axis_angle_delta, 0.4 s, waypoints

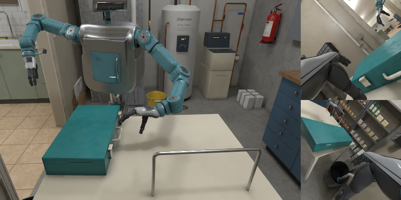R 334 -360 1043, 0 1 -100, 82 57 1, 96, tips 15 -12 123, 21 105 124, 4 106 125. L 527 316 965, 33 -50 -80, -44 67 -60, 96, tips 15 12 123, 21 -106 124, 4 -106 125. Base. Camera 1232 596 1477, -86 -23 -45, -27 96 1

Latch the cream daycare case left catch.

right position: 0.0 0.0 0.0; thumb: 0.0 -0.1 0.0; index: 0.0 0.0 0.0; middle: 0.0 0.0 0.0
left position: -5.0 2.1 3.3; rotation: 0.57 0.34 -0.75 3.0; thumb: 0.0 0.1 0.0; index: 0.0 0.0 0.0; middle: 0.0 0.0 0.0
base: 0.0 0.0 0.0
